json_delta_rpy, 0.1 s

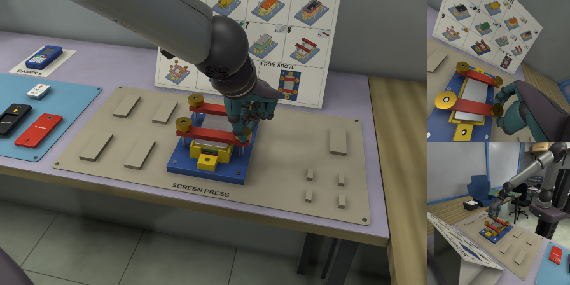R 564 36 77, 0 1 -100, 98 18 0, 19, tips 2 30 122, 24 61 125, 6 66 125, -10 43 56, -22 42 51. Camera 105 -316 503, 58 53 -62, 68 -73 2

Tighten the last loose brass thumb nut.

{"arm": {"position": {"x": 0.1, "y": 0.0, "z": 0.0}, "grip": 0.22, "thumb": {"thumb_x": -3.3, "thumb_y": -5.7, "thumb_z": 0.5}, "index": {"index_x": 0.7, "index_y": 3.6, "index_z": 0.6}, "middle": {"middle_x": 0.0, "middle_y": 3.7, "middle_z": 0.6}}}
